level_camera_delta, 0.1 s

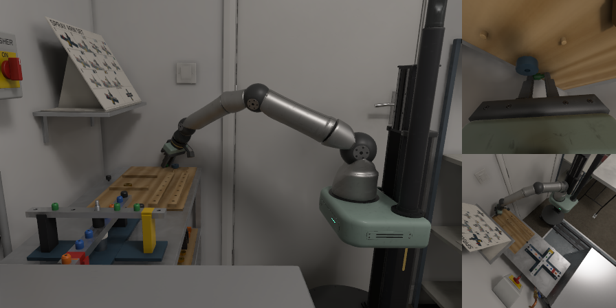R -286 380 1421, -48 82 32, -56 0 -83, 22. Base. Camera 403, 0 23 97, 100 -1 0

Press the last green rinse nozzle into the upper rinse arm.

R500501500500500500478 B500500500
